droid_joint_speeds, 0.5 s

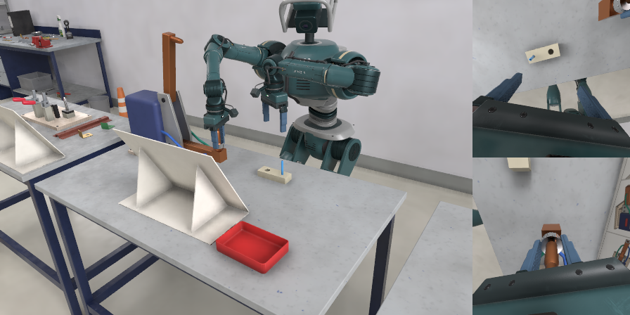R joints 112 0 -124 68 -55 71 118, 522 9 124, 0 0 -100, 90 45 0, 38. L joints 107 46 -91 119 106 -93 60, 374 155 199, -1 -1 -100, -23 -97 1, 110. Torso joints 389. Base. Camera 1266 1132 710, -53 -73 -44, -79 61 -6

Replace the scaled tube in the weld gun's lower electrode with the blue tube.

[-0.11, 0.07, 0.21, 0.01, -0.23, 0.10, -1.85, 1.00, 0.00, 0.00, 0.00, 0.00, 0.00, 0.00, 0.00, 0.00, -0.001, 0.000, 0.000, 0.000]
